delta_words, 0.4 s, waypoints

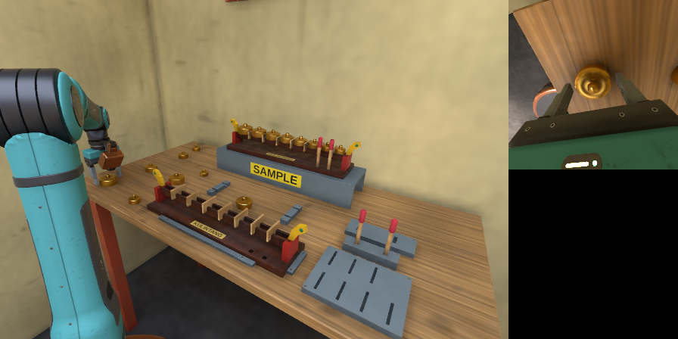R -551 452 921, 1 100 0, 57 0 82, 80. Base. Camera 479, 1 41 91, 100 -1 0

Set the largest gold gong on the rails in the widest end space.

R down 6 tipaway 0
